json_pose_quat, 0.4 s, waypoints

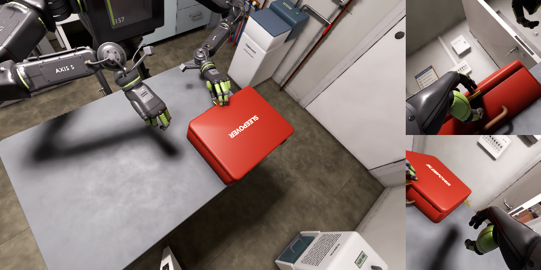R 470 -130 169, 16 4 -99, 96 21 17, 32, tips 14 23 125, 24 70 126, 6 71 125, -10 40 66, -22 39 59. L 491 139 97, 79 -19 -58, -57 13 -81, 48, tips 15 -14 124, 24 -77 126, 7 -77 126, -10 -41 66, -22 -39 59. Base. Camera 761 -294 737, -26 39 -88, 61 78 16
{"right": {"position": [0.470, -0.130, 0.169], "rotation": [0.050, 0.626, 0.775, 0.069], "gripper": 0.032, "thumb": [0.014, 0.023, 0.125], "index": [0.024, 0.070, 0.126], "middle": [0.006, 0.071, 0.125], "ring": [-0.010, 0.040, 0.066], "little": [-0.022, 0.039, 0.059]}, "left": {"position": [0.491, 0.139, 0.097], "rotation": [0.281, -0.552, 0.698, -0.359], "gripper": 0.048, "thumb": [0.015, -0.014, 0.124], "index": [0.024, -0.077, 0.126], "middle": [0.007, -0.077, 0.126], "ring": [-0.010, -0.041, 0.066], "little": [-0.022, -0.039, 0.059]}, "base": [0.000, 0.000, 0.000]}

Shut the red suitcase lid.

{"right": {"gripper": 0.033, "index": [0.024, 0.071, 0.126], "little": [-0.021, 0.039, 0.058]}, "left": {"position": [0.460, 0.135, 0.116], "rotation": [0.278, -0.553, 0.701, -0.354], "gripper": 0.047, "index": [0.024, -0.078, 0.125], "middle": [0.006, -0.077, 0.125], "little": [-0.022, -0.040, 0.059]}}
